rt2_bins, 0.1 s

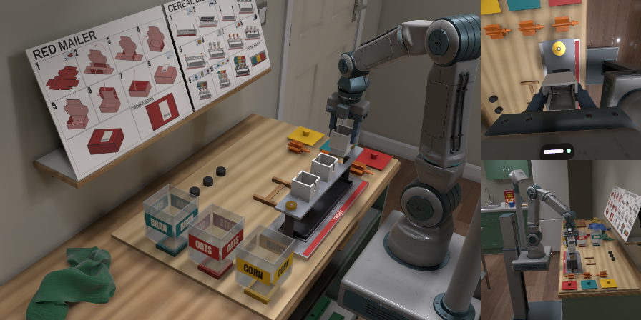R 369 -172 215, 0 0 -100, -100 -2 0, 56. Base. Camera -115 1111 967, 46 -71 -54, -82 -57 4

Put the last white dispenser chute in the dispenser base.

0 128 128 125 128 128 128 149 128 128 128
